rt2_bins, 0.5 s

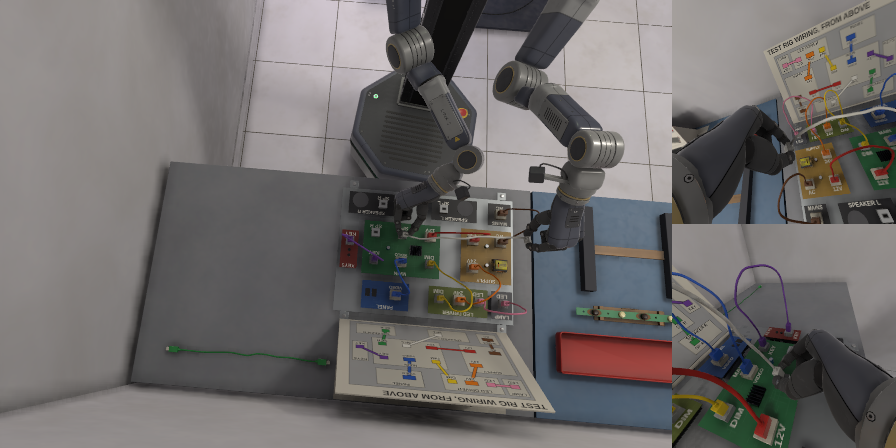R 624 -28 55, 68 3 -73, 13 -99 7, 3, tips 16 33 124, 16 57 126, 6 45 63, -10 43 56, -22 42 51. L 636 214 246, 7 -21 -98, -94 -33 0, 3, tips 15 -34 124, 16 -58 126, 7 -45 64, -10 -43 56, -22 -42 51. Base. Camera 923 -152 1206, -24 -4 -97, -21 98 1

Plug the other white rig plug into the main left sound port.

0 128 126 126 128 128 128 255 128 131 127 129 125 127 128 128 128 128 128 128 128 128 128 128 128 128 128 128 128 255 128 128 128 128 128 128 128 128 128 128 128 128 128 128 128 128 128 128
